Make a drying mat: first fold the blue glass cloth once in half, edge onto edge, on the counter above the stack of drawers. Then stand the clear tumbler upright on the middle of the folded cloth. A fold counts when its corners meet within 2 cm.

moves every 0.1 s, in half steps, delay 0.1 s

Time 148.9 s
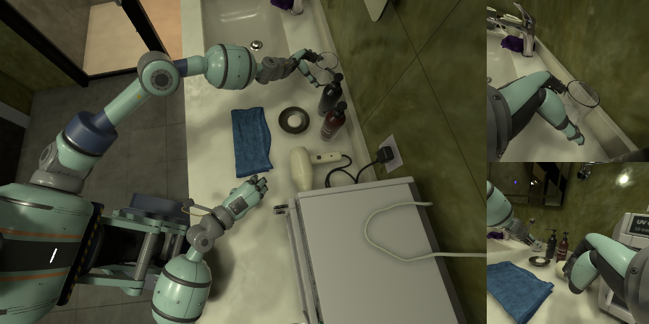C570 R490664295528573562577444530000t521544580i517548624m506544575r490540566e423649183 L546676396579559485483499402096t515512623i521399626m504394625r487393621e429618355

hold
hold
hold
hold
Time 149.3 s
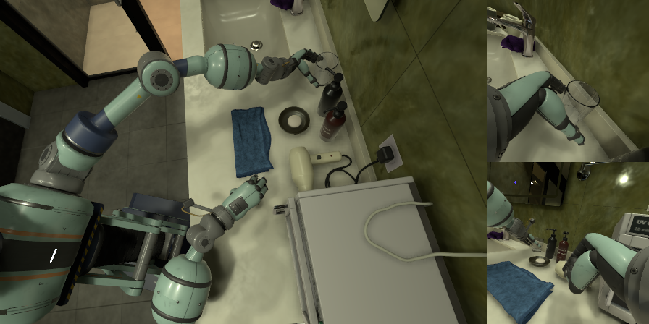C570 R490664295528573562577444530000t521544580i517548624m506544575r490540566e423649183 L546676396579559485483499402096t515512623i521399626m504394625r487393621e429618355

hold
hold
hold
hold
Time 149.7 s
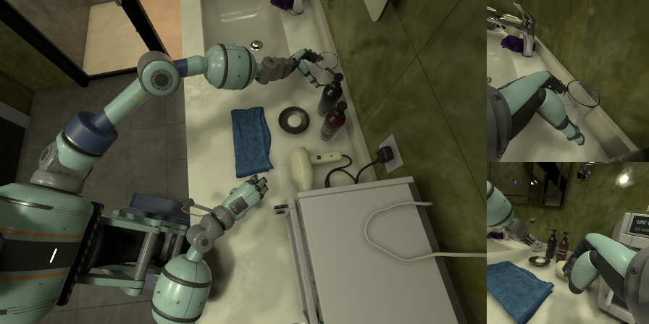C570 R490664295528573562577444530000t521544580i517548624m506544575r490540566e423649183 L546676396579559485483499402096t515512623i521399626m504394625r487393621e429618355

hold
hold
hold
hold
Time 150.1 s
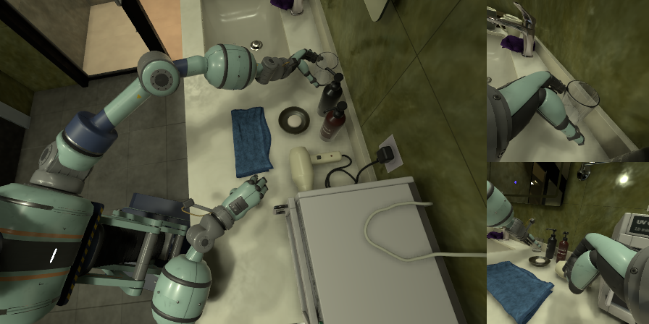C570 R490664295528573562577444530000t521544580i517548624m506544575r490540566e423649183 L546676396579559485483499402096t515512623i521399626m504394625r487393621e429618355

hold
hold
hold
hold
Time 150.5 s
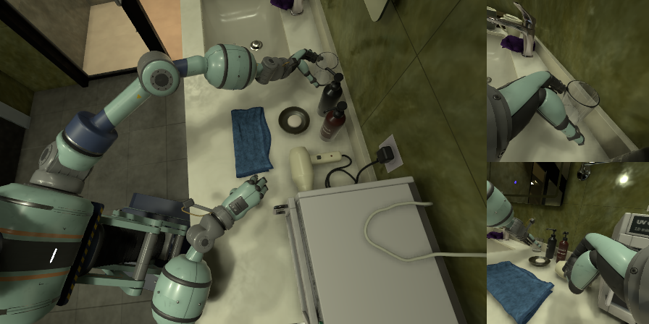C570 R490664295528573562577444530000t521544580i517548624m506544575r490540566e423649183 L546676396579559485483499402096t515512623i521399626m504394625r487393621e429618355

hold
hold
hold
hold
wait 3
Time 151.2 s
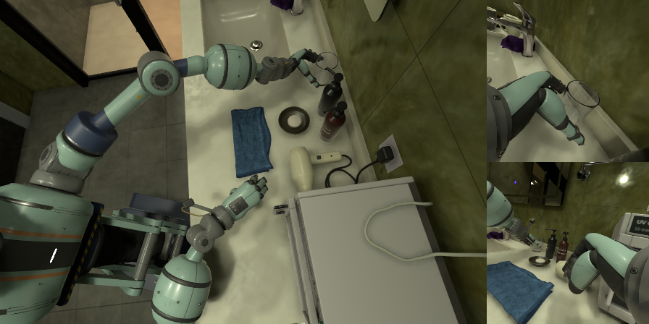C570 R490664295528573562577444530000t521544580i517548624m506544575r490540566e423649183 L546676396579559485483499402096t515512623i521399626m504394625r487393621e429618355

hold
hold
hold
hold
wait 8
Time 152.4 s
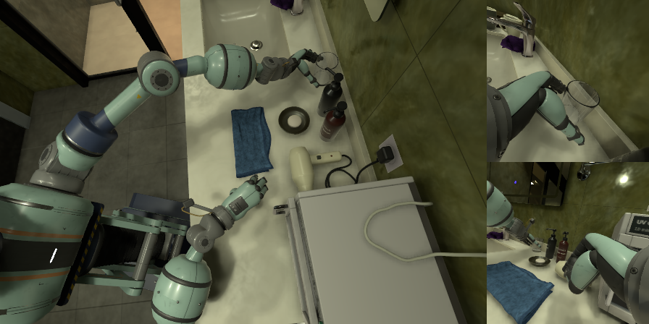C570 R490664295528573562577444530000t521544580i517548624m506544575r490540566e423649183 L546676396579559485482499402096t515512623i521399626m504394625r487393621e429618355

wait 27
R496498501
L488498496
Re501504504 Le515520483
R496498500e501506504 L490498496e512524482
Re503508503 Le510528483
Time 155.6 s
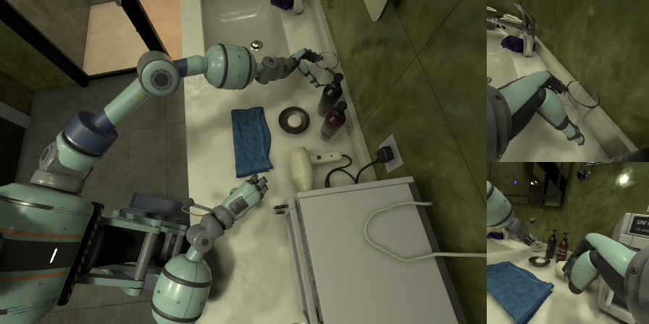C570 R490663295528573562577444530000t521544580i517548624m506544575r490540566e424649183 L546676396579559485483499402096t515512623i521399626m504394625r487393621e429618355

Re503506503 Le509528485
Re501508504 Le508534488
Re501506504 L490496496e506536489
Re502510506 Le505540491
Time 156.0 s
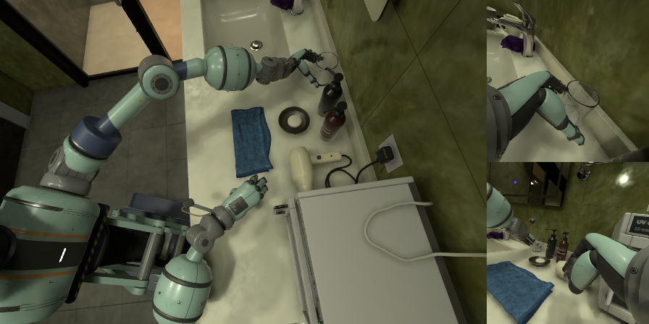C570 R490663295528573562577444530000t521544580i517548624m506544575r490540566e424651183 L546676396579559485483499402096t515512623i521399626m504394625r487393621e428621355

Re502512506 L491498495501500497500e506542493
R494498502e500508504 L492498497e508540493
Re500508504 Le510536492
R496500500e500508504 Le511532491
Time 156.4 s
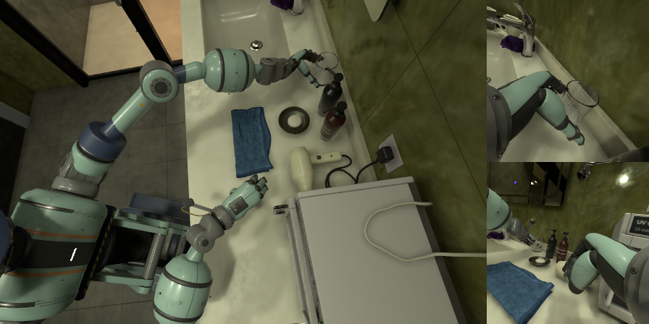C570 R490663295528573562577444530000t521544580i517548624m506544575r490540566e424653183 L546676396580559486482500402096t515512623i521399626m504394625r487393621e426626355

hold
hold
hold
hold
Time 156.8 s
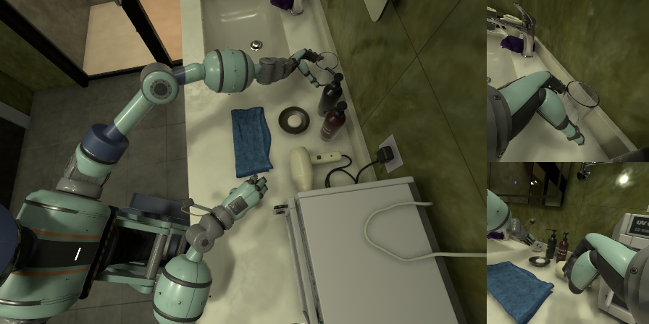C570 R490663295528573562577444530000t521544580i517548624m506544575r490540566e424653183 L546676396580559486483500402096t515512623i521399626m504394625r487393621e425627355

hold
R496502501
hold
hold
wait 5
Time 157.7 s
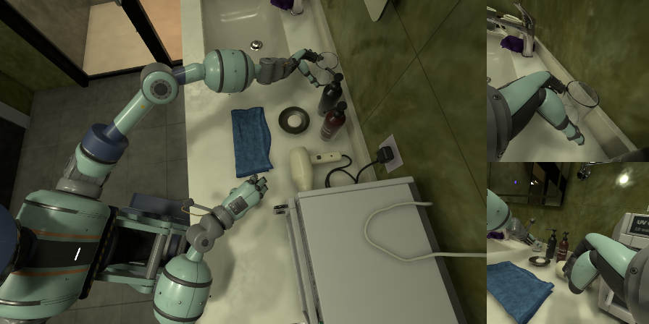C570 R490664295528573562577444530000t521544580i517548624m506544575r490540566e424653184 L546676396580559486483500402096t515512623i521399626m504394625r487393621e425627355

hold
hold
hold
hold
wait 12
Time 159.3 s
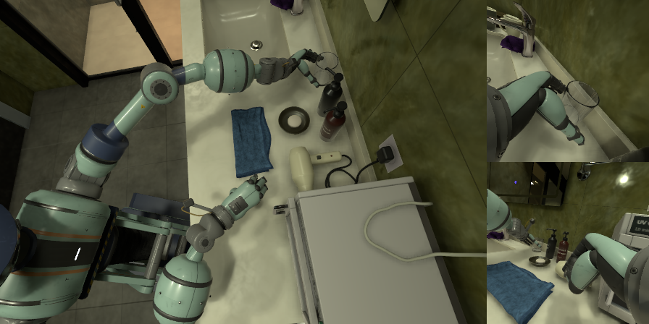C570 R490664295528573562577444530000t521544580i517548624m506544575r490540566e424653184 L546676396580559486483500402096t515512623i521399626m504394625r487393621e425627355

hold
hold
hold
hold
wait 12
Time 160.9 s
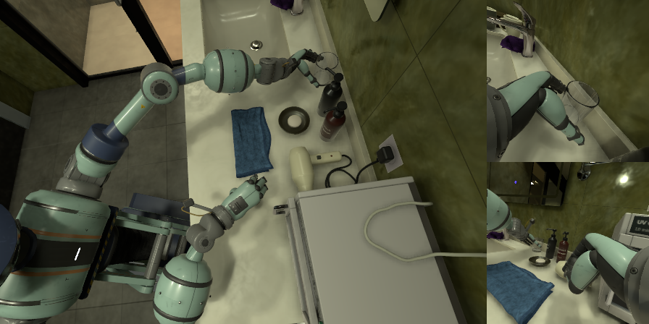C570 R490664295528573562577444530000t521544580i517548624m506544575r490540566e424653184 L546676396580559486483500402096t515512623i521399626m504394625r487393621e425627355

hold
hold
hold
hold
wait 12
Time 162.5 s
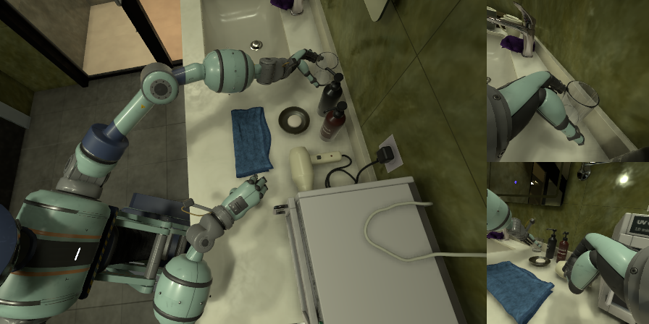C570 R490664295528573562577444530000t521544580i517548624m506544575r490540566e424653184 L546676396580559486483500402096t515512623i521399626m504394625r487393621e425627355

hold
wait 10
L493498499
L496498501499500498500
L500498504499500496500
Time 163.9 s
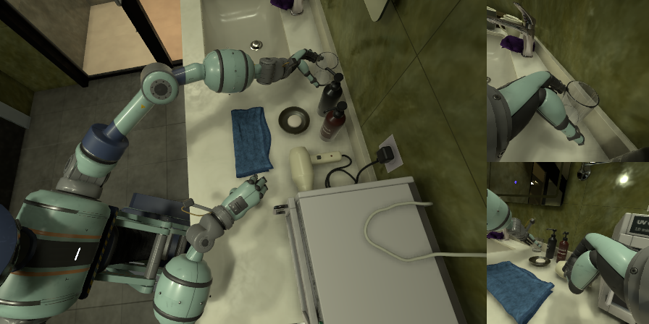C570 R490664295528573562577444530000t521544580i517548624m506544575r490540566e424653184 L547676396580559486482500402096t515512623i521399626m504394625r487393621e425628355

L501498504500500496500
L503498501500498496500
L503496497500498496500
L500496496500500496500
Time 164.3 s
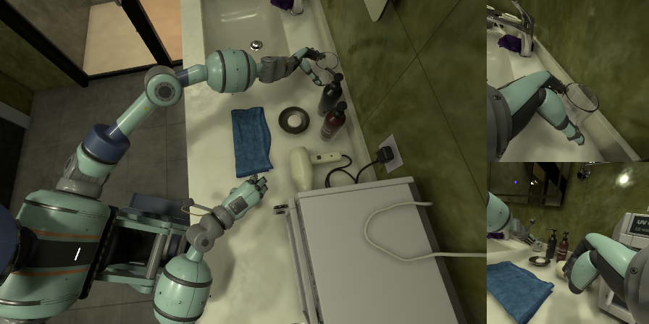C570 R490664295528573562577444530000t521544580i517548624m506544575r490540566e424653184 L549676398581557486483499401096t515512623i521399626m504394625r487393621e427631355

L499498496
L497498497499500498500
hold
hold
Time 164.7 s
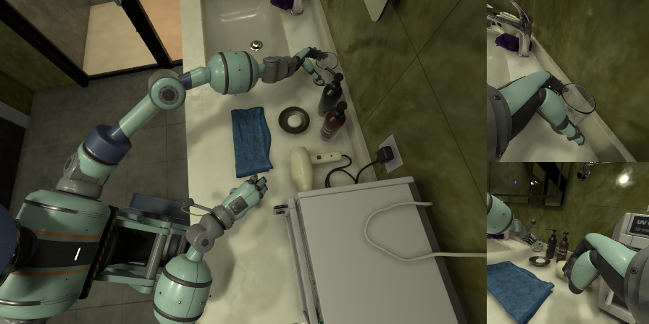C570 R490664295528573562577444530000t521544580i517548624m506544575r490540566e424653184 L551676398582555485483499401096t515512623i521399626m504394625r487393621e428633354

hold
L489498494
hold
hold
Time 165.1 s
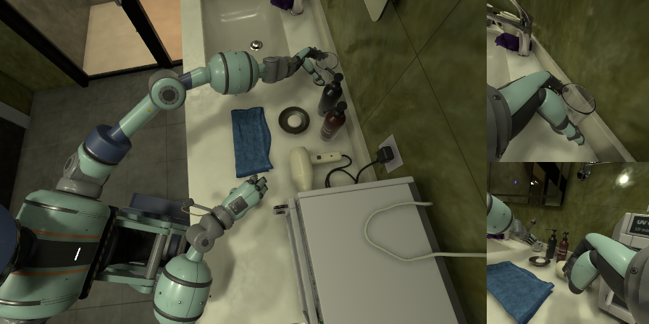C570 R490664295528573562577444530000t521544580i517548624m506544575r490540566e424653184 L551676398582555485483499401096t515512623i521399626m504394625r487393621e428633354

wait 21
Lt500495502i500498500m500501500r500502500
Lt500491502i500501500m500504500r500506500
Lt500492501i500502500m500505500r500506500
Lt500496500i500505500m500505500r500506500
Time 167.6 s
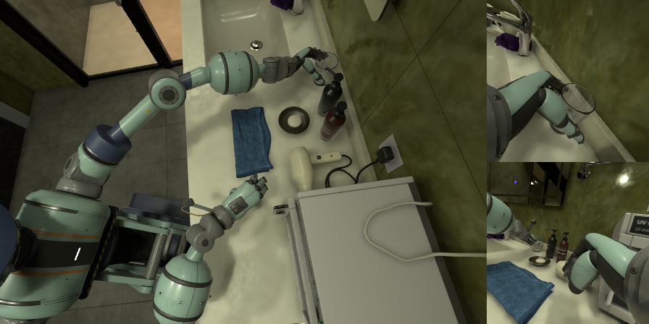C570 R490664295528573562577444530000t521544580i517548624m506544575r490540566e424653184 L551676398582555485483499401096t515508624i521398625m504395625r487396621e428633354

Lt500498500i500504500m500505500r500506500
Li500504500m500505500r500506500
Li500504500m500505500r500506500
Li501504500m500505500r500506500
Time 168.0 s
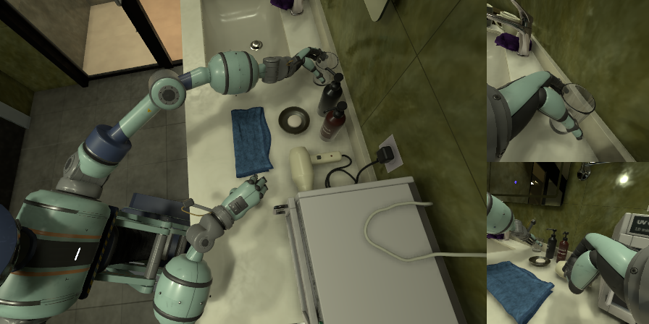C570 R490664295528573562577444530000t521544580i517548624m506544575r490540566e424653184 L551676398582555485483499401085t515503625i520404626m504402625r487404621e428633354

Lt500500499i501504500m500505500r500506500
Lt500497500i500504500m500505500r500506500
Lt500496500i500504500m500505500r500506500
Lt500496500i500504500m500505500r500506500
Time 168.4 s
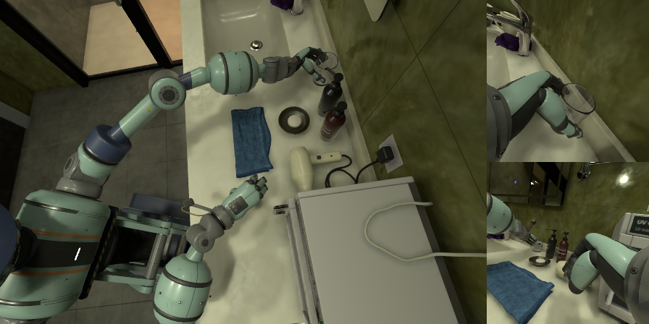C570 R490664295528573562577444530000t521544580i517548624m506544575r490540566e424653184 L551676398582555485483499401078t515502625i521409626m504408625r487411621e428633354

Lt500497500i500504500m500505500r500505500
Lt500497500i500504500m500505500r500505500
Lt500497500i500499500m500505500r500505500
Lt500497500m500499500r500505500
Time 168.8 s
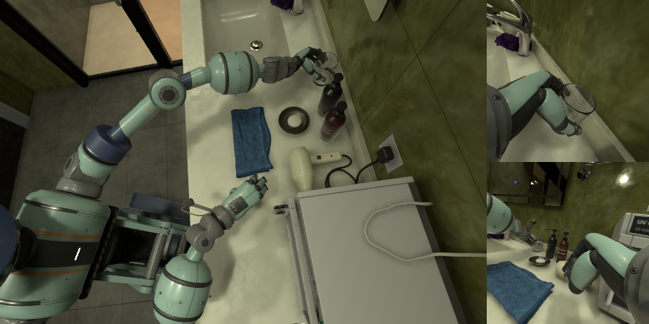C570 R490664295528573562577444530000t521544580i517548624m506544575r490540566e424653184 L551676398582555485483499401069t515498625i521414626m504414625r488418621e428633354

Lt500499500i500500499m500501500r500500501
Lt500490500i500507499m500503499
Lt501481500i500512500m500506499r500501500
Lt501476499i499512500m500507499
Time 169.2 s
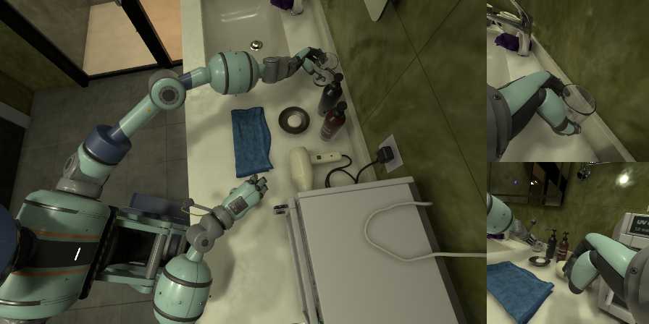C570 R490664295528573562577444530000t521544580i517548624m506544575r490540566e424653184 L551676398582555485483499401065t515495625i521416625m504416625r487420622e428633354

Lt501478499m500507499
Lt501477498i499514499m500509499r500504499
L490498496
L490490496
L490480496t501476498i500513499
L490468496
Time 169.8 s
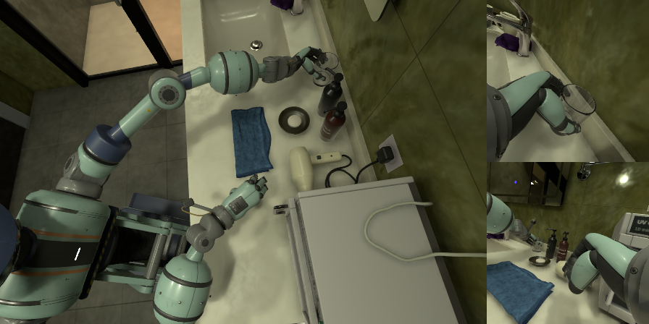C570 R491664295528573562577444530000t521544580i517548624m506544575r490540566e424653184 L551675398582555485483499401063t515495625i520417625m504417625r487421621e428633354

L489460494
L489456494
L490460496
L490476496
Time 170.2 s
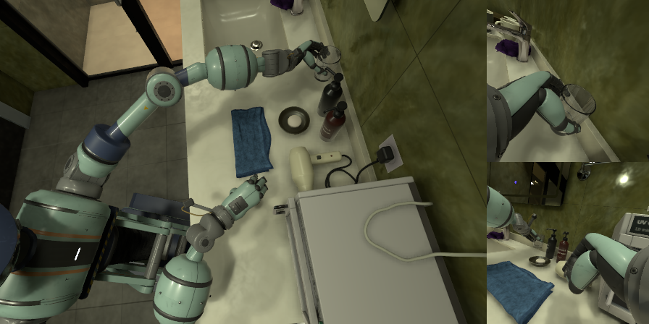C570 R490664295528573562577444530000t521544580i517548624m506544575r490540566e424653184 L551669398582555485483499401063t515495625i521417625m504417625r487421621e427631355

L490488496
hold
L490496496
hold
L477490486501502497500
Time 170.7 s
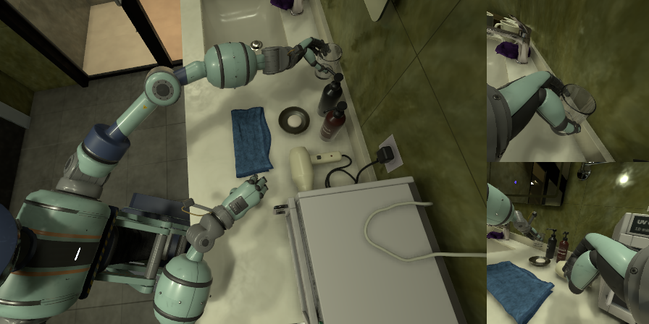C570 R491664295528573562577444530000t521544580i517548624m506544575r490540566e424653184 L551666398582555485483499401063t515495625i521417625m504417625r487421621e426630355

L459480473501508497500
L436474463500512500500
L419480459500512500500
L408490459500514500500
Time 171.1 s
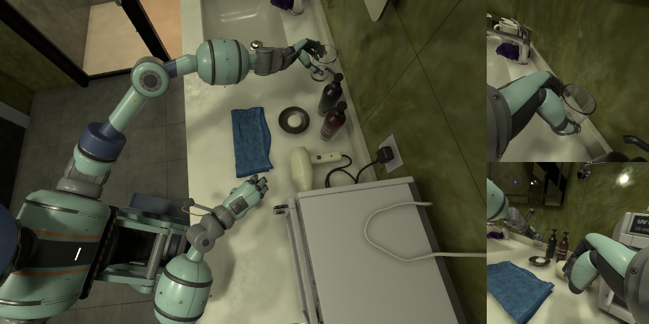C570 R491664295528573562577444530000t521544580i517548624m506544575r490540566e424653184 L545663393582554481478500402063t515495625i521417625m504417625r487421621e419621359

L401498458500516500500e414494560
L398500457500518500500e410514565
L400498454500520500500
L404494448500522500500
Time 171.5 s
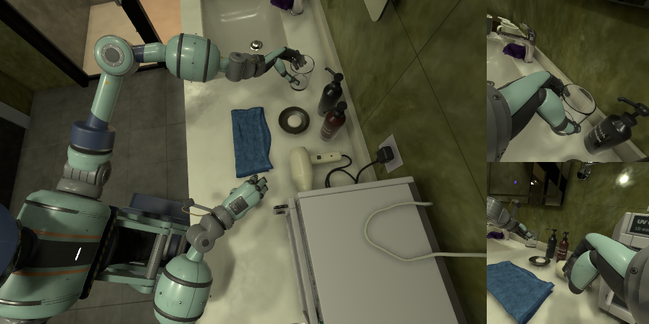C570 R490664296528573562577444530000t521544580i517548624m506544575r490540566e424654184 L525662384580554473467500405063t515495625i521417625m504417625r487421621e396617372

L407496441499522503500
L412498432501520502500e447488508
L420496425501520502500
L428496417501522502500t500476498r500502500
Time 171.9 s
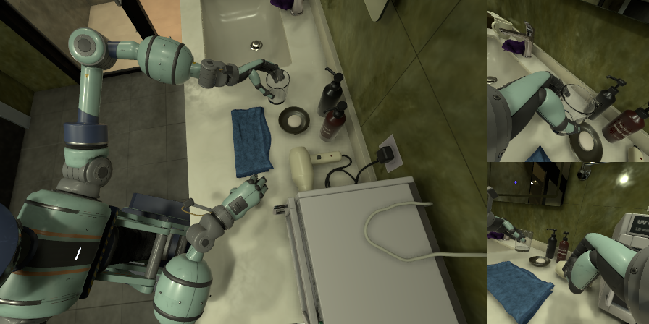C570 R490664296528573562577444530000t521544580i517548624m506544575r490540566e424654184 L507662371575554461454500411063t515495625i521417625m504417625r487421621e377617379

L433496415500520500500
L438502417500518500500e485518510
L445508423501518502500e494522511
L451518433501516502500e504522511
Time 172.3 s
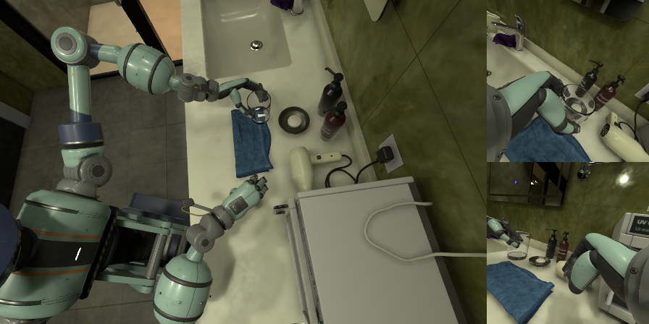C570 R490664295528573562577444530000t521544580i517548624m506544575r490540566e424654184 L493662353569554451442500419063t514494625i521417625m504417625r487421621e366618381

L460528449500514500500e512526513
L469532467500510500500
L477534481
L485528491
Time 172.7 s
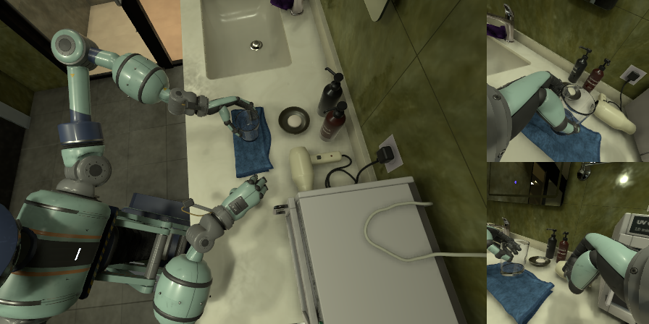C570 R490664295528573562577444530000t521544580i517548624m506544575r490540566e424654184 L485668341563554445434500425063t514494625i521417625m504417625r487421621e363622383

L491520495
L494512500
L494510502
L496506501
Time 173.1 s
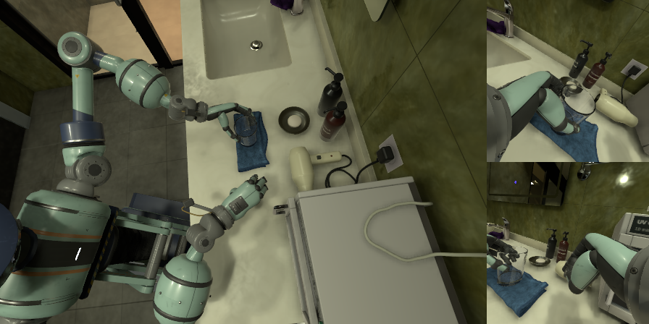C570 R490664295528573562577444530000t521544580i517548624m506544575r490540566e424654184 L483673340563554444434500425063t514494625i521417625m504417625r487421621e364625385

L496504501
Lt502476498
hold
hold
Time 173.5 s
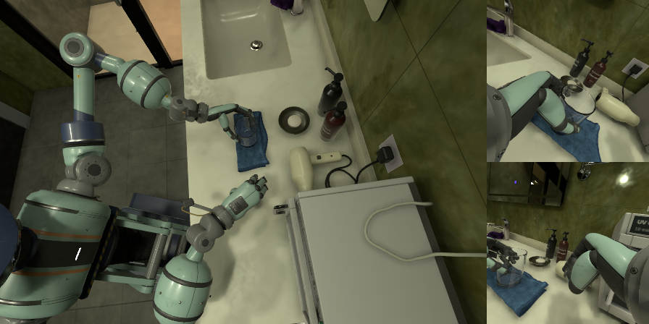C570 R490664295528573562577444530000t521544580i517548624m506544575r490540566e424654184 L483674340563554444434500425063t514494625i521417625m504417625r487421621e364626385

L496500501
L496502501
L496504501
L496504500
L496498501
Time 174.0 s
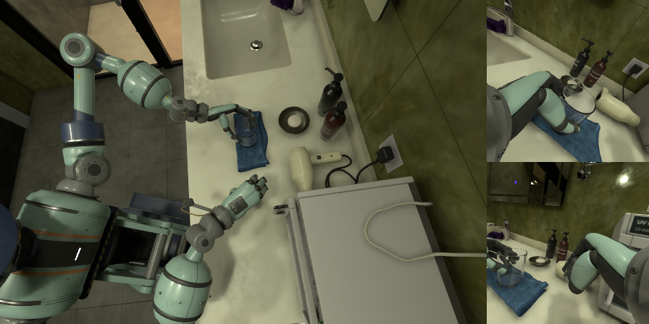C570 R490664295528573562577444530000t521544580i517548624m506544575r490540566e424654184 L483675340563554444434500425063t515494625i521416626m504417625r487421621e364627385

hold
R497498499
hold
hold
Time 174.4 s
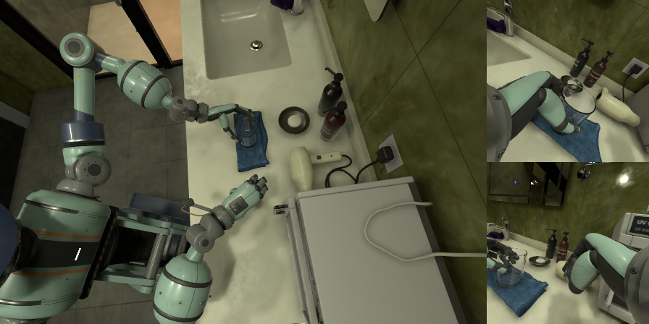C570 R491663295528573562577444530000t521544580i517548624m506544575r490540566e424653184 L483675340563554444434500425063t515494625i521416626m504417625r487421621e364627385

hold
L496500500t500483499i500509499m500506499r500502500
Lt500495500i500503500m500502500r500501500
Lt500501500i500499500m500499500r500499500
hold
Li500499500m500499500r500498500
Lt500501500i500499500m500499500
Lt500503500i500497500m500496500r500496500
Lt500507500i500491500m500491500r500491500
Lt500507500i500490500m500490500r500487500
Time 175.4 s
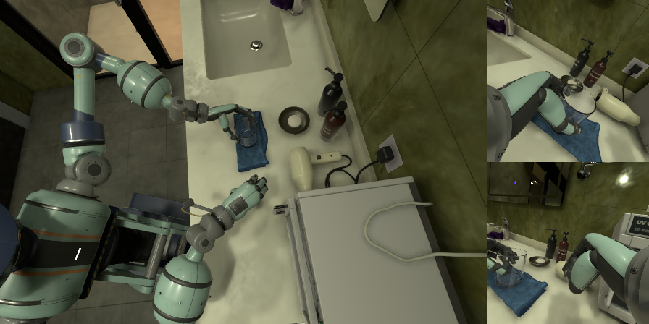C570 R491663295528573562577444530000t521544580i517548624m506544575r490540566e424653183 L483675340563554444434500425069t515498625i521414625m504414625r487418621e364627385

Lt500504500r500488500
L494496502
L487490510t500503500i500496500m500495500r501493500e508510503
L477480518t500507499i500494500m500492500r501492500e492502501
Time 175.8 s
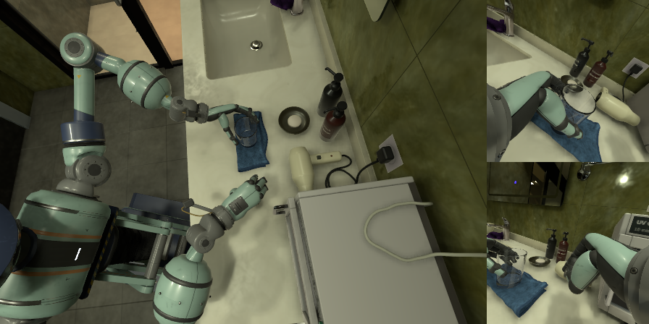C570 R491663295528573562577444530000t521544580i517548624m506544575r490540566e424653183 L483675340563554444434500425085t515504625i521404626m504404625r487404622e364627385

L466466527t500507499i500494500m500491500r500493500e475480493
L458456534i500495499r500494500
L455448538t500502499i500497499r500496500
L453442538
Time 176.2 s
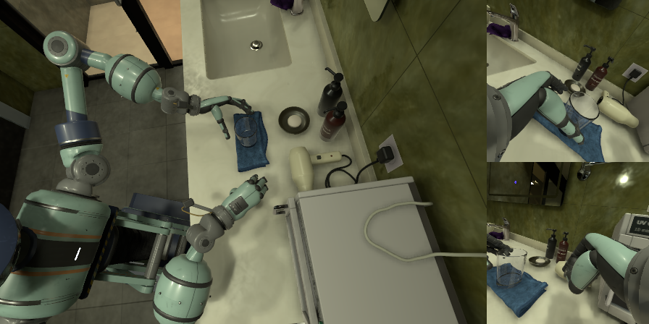C570 R491663295528573562577444530000t521544580i517548624m506544575r490540566e424653183 L477668345563554444434500425096t515512623i521397625m504395626r487395622e354621383

L456438540e464438454
L460440535e474438452
L464446529e489434446
L469454525e503432443
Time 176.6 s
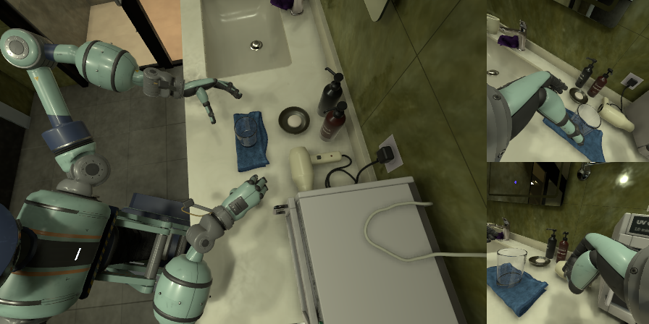C570 R490664295528573562577444530000t521544580i517548624m506544575r490540566e424653183 L468656353563554444434500425096t515512623i521394624m504394625r488393622e341608372

L479470517e513454462
L487482510e519480488
L490486513499498498500e512504508
L489482515e507510512
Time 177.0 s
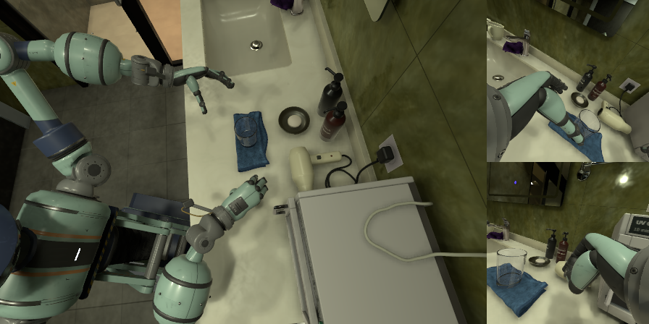C570 R491663295528573562577444530000t521544580i517548624m506544575r490540566e424653183 L464649356563555444434500425096t515512623i521394624m504394625r488393622e337597361

L489484511500500500500e507514517
L491488504e512512519
Le524490501
Le531476492
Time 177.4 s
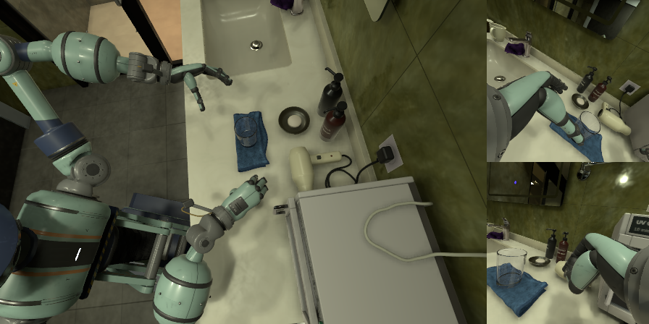C570 R490663295528573562577444530000t521544580i517548624m506544575r490540566e424653183 L463647358563554445434500425096t515512623i521394624m504394625r488393622e334601364

Le531478492
Le529478492
Le530480494
R496498500
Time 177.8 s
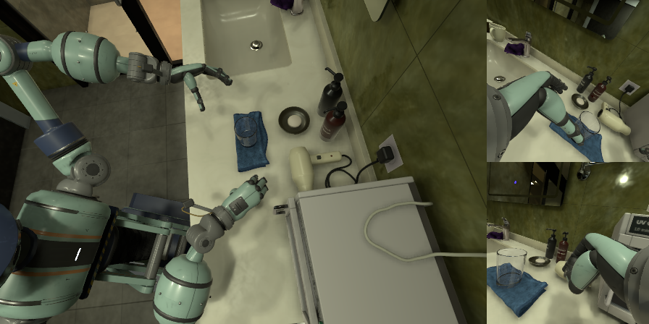C570 R491663295528573562577444530000t521544580i517548624m506544575r490540566e424653183 L463647357563554445434500425096t515512623i521394624m504394625r488393622e334601364

Rt499501505i499506502m500499502
Rt498496523i499523505m499501517r500498509
Rt496475540i500539503m498520539r499507535
Rt495452537i502546499m498545546r498533552
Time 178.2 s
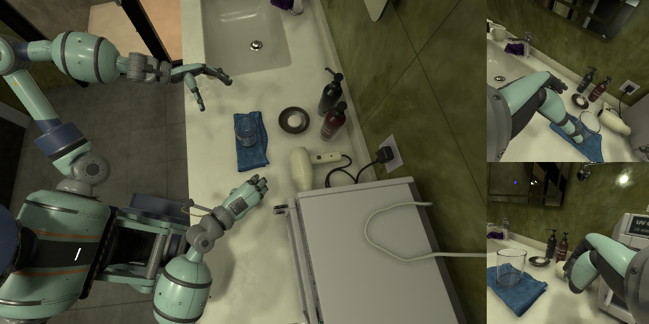C570 R491663295528573562577444530000t521544588i516556627m506543580r490539568e424653183 L463647357563554445434500425096t515512623i521394624m504394625r488393622e334601364

Rt496450519i502532497m499554532r498560543
Rt498468503i502518497m500539511r499554520
Rt499486498i503511497m500522500r499534503
Rt500495499i503508498m500511499r500516498
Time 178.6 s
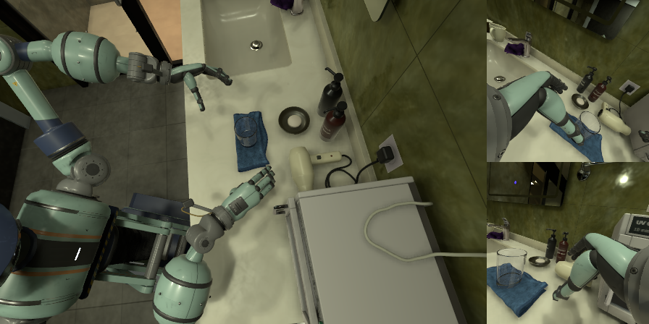C570 R491663295528573562577444530089t515493624i518598626m504596626r488591623e424653183 L463647358563554445434500425096t515512623i521394624m504394625r488393622e334601364

hold
hold
hold
hold
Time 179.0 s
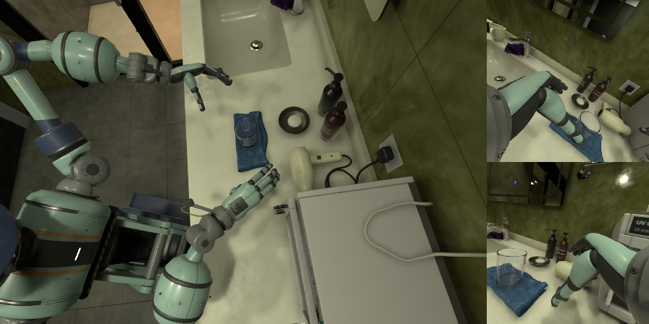C570 R491663295528573562577444530096t515488623i521606624m504606625r488607621e424653183 L463647358563554445434500425096t515512623i521394624m504394625r488393622e334601364

hold
hold
hold
hold
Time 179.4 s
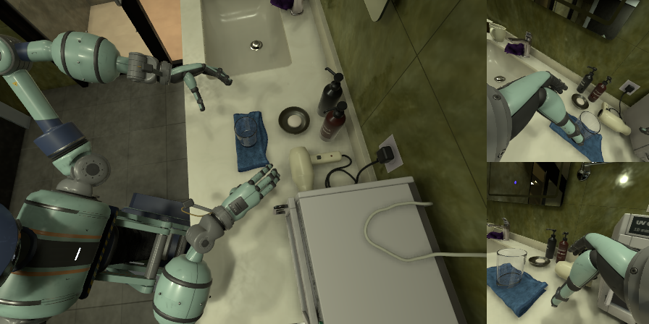C570 R491663295528573562577444530096t515488623i521606624m504606625r488607621e424653183 L463647358563554445434500425096t515512623i521394624m504394625r488393622e334601364

hold
hold
hold
hold
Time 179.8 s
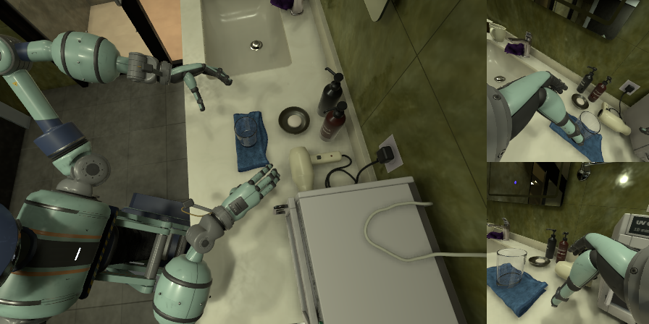C570 R491663295528573562577444530096t515488623i521606624m504606625r488607621e424653183 L463647358563554445434500425096t515512623i521394624m504394625r488393622e334601364

done
